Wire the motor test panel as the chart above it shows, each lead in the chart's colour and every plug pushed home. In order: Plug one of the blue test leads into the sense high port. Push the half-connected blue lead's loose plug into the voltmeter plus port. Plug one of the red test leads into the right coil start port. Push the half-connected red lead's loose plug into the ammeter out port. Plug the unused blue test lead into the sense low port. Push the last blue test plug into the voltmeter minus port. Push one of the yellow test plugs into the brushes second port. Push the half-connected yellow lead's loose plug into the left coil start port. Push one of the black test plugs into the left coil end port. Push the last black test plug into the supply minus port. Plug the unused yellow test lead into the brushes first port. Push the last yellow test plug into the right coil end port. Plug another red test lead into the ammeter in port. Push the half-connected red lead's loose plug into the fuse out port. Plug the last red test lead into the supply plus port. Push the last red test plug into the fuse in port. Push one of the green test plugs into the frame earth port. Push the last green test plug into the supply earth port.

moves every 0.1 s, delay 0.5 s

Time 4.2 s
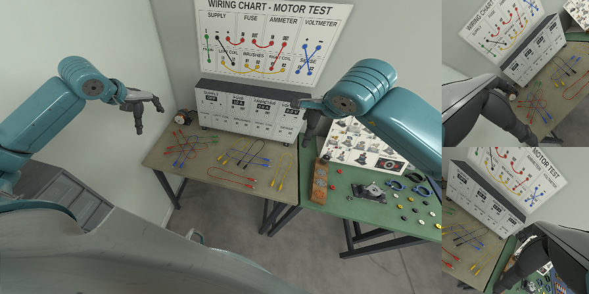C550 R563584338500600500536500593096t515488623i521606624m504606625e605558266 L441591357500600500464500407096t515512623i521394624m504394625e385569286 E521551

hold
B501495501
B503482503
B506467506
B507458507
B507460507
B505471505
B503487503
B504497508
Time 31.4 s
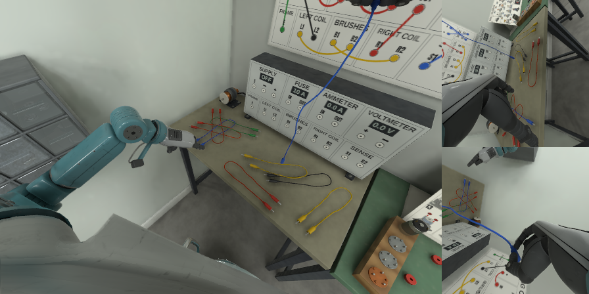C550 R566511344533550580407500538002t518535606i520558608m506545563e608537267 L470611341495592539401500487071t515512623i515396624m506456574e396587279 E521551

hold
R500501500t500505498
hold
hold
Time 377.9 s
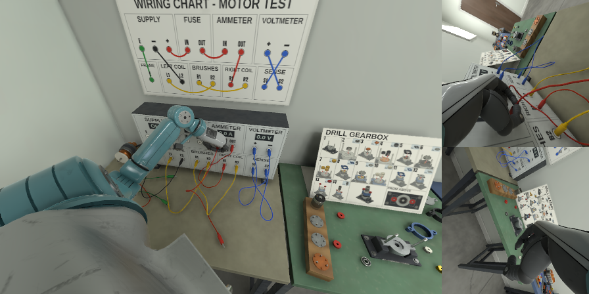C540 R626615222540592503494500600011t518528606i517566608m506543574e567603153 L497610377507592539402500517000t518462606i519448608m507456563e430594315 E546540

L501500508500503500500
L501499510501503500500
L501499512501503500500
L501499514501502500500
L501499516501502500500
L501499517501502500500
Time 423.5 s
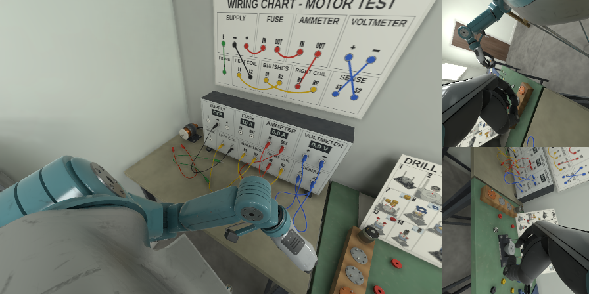C540 R626615222540592503494500600011t518528606i517566608m506543574e567603153 L546615287531591528433500574000t511458607i521453602m506456573e459609302 E546540

L459505544502523498500i499497500e453468526
L458505544501523497500t502501500e458468521
L458505544501524497500t501499500i498500501e466470517
L458505545501524497500e475474514
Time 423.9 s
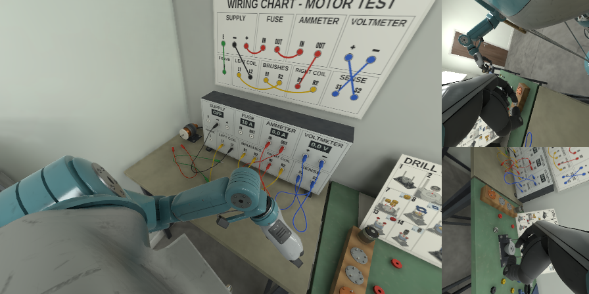C540 R626615222539592503494500600011t518528606i517566608m506543574e567603153 L538616295537590524446500584008t514470607i520436607m506456574e447604309 E546540

L457505545500524497500i499501500
L458506543500523498500t501499499
L460506541500522498500
L468505533500519498500
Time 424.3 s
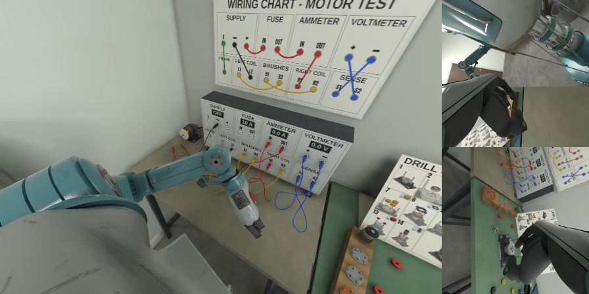C540 R626615222539592503494500600011t518528606i517566608m506543574e567603153 L521618314547588511477500597013t516473607i519433607m506456574e429591318 E546540

L477503523500514499500
L487502512500508500500
L495502505
hold
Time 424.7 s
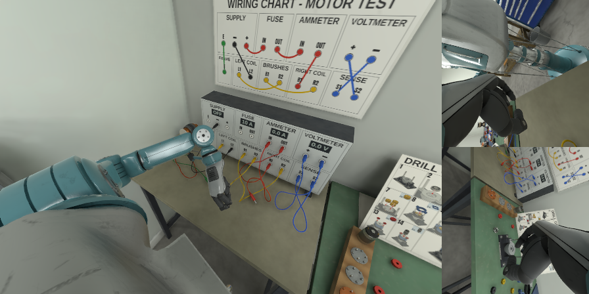C540 R626615222540592503494500600011t518528606i517566608m506543574e567603153 L503620331552585495510500600012t517472606i518434607m506456574e424582324 E546540

hold
L501500499
L504501499500495500500t500499500i500501500
L508502500500489500500t500495498i500505498m500500498
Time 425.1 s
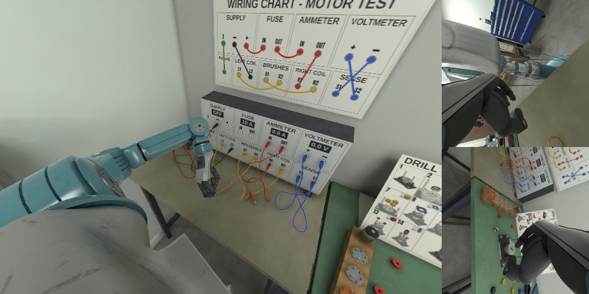C540 R626615222540592503494500600011t518528606i517566608m506543574e567603153 L497621338553584487523501597012t517472606i518434607m506456574e425580326 E546540

L514503499500481500500t500499500i500502500m499500500
L519504499501474500500t501494498i501505498m500500498
L522505499500469500500t500502501i500498501m500500501
L523505499500467500500
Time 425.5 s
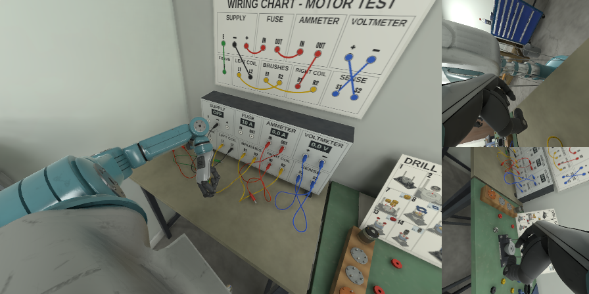C540 R626615222540592503494500600011t518528606i517566608m506543574e567603153 L497621338553584489520500598011t517471606i518434607m506456574e425580325 E546540

L524505499500467500500
L524505499500467500500
L524505499501467500500e500516482
L524505498501467500500e506520481
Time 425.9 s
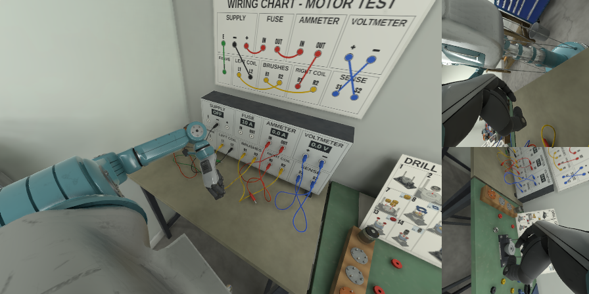C540 R626615222540592503494500600011t518528606i517566608m506543574e567603153 L505623338553585508485500599005t518467605i518438606m506456573e421583321 E546540

L524504498500466499500e513525479
L525504499500466499500e521531475
L525505499500467499500e531535471
L524505500500467500500e540536466
